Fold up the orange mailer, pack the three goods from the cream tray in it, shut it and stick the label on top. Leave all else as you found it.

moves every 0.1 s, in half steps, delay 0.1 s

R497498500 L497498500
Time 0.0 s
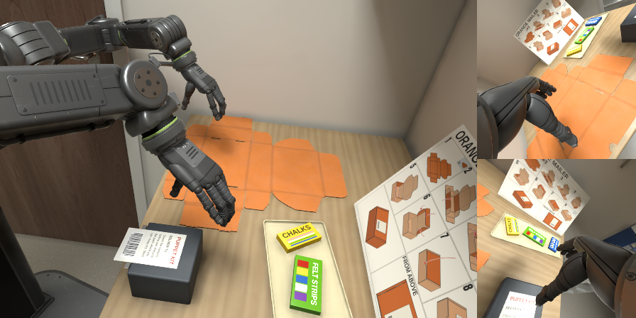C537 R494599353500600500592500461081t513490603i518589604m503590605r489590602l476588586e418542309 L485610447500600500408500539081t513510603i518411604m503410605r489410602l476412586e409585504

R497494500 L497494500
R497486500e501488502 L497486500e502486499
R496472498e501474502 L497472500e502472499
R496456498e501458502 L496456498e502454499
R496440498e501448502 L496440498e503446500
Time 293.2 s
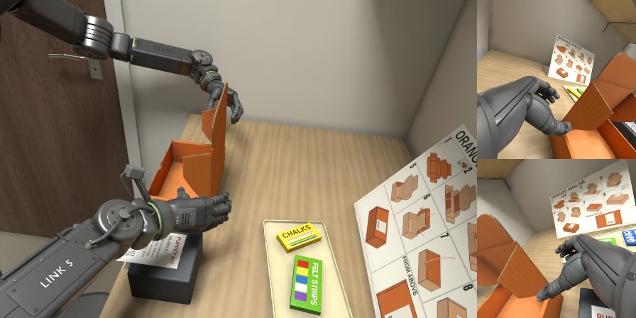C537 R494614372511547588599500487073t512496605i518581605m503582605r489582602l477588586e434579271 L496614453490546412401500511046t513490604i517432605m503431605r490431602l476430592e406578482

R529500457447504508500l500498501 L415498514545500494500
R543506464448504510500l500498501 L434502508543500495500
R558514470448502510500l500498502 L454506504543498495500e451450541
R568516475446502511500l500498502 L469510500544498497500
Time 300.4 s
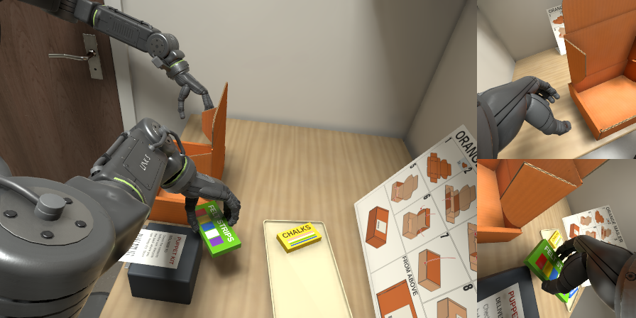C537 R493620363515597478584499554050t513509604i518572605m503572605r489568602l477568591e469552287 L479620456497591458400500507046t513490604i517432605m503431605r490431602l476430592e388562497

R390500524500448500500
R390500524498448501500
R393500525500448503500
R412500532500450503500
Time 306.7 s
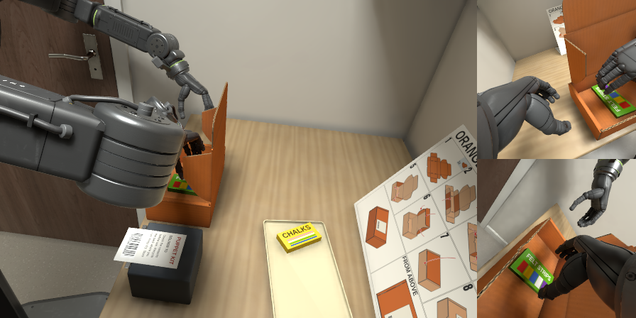C537 R477626414526597497514500599070t512498605i518581605m503580606r490581602l477581589e477555323 L479620457497591458400500507046t513490604i517432605m503431605r490431602l476430592e388562497

R417474397500508500500e493504420
R439486374499514498500e485506401
R461490360499522498500e476504381
R476494353499522498500e468496371
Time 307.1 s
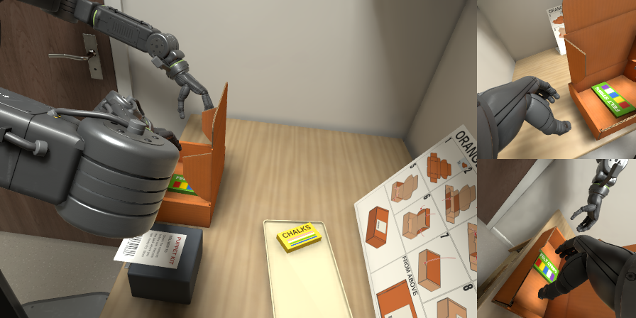C537 R465622399526596496518499598070t512498605i518581605m503580606r490581602l477581589e476556309 L479620456497591458400500507046t513490604i517432605m503431605r490431602l476430592e388562497

R500494354499508498500
R526494356497492500500
R559494375497480497500
R586496397498474494500
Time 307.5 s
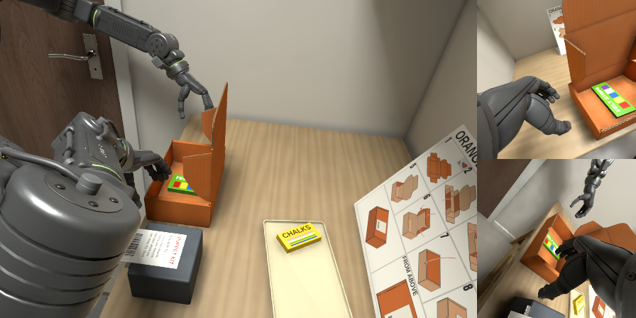C537 R466621377527596494522500598070t512498605i518581605m503580606r490581602l477581589e469550286 L479620456497591458400500507046t513490604i517432605m503431605r490431602l476430592e388562497

R610498423498474488500e476428440
R629498442498476486500e493432472
R638498453499478483500e507436499
R641498463499478483500
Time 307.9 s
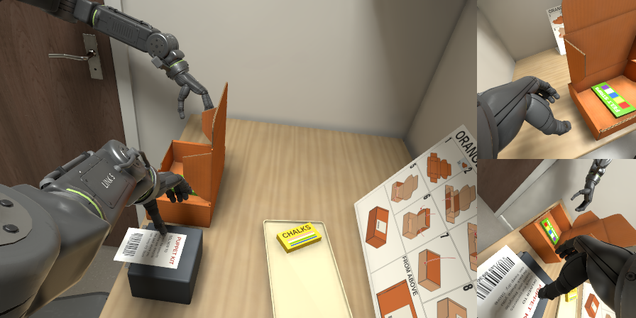C537 R483620365533594498507500600070t512498605i518581605m503580606r490581602l477581589e466539278 L479620456497591458400500507046t513490604i517432605m503431605r490431602l476430592e388562497

R640504480500478482500
R638512502500476482500
R637520524502476480500
R636524538502474480500
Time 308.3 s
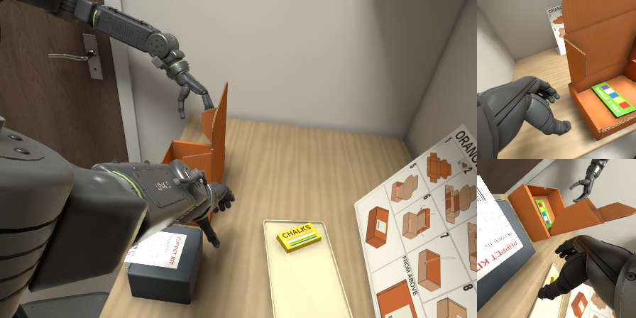C537 R506622362542591503495499600070t512498605i518581605m503580606r490581602l477581589e472533287 L479619456497591458400500507046t513490604i517432605m503431605r490431602l476430592e388562497

R633528547502474480500
R630532550500476482500
R627534561501484486500
R613532567
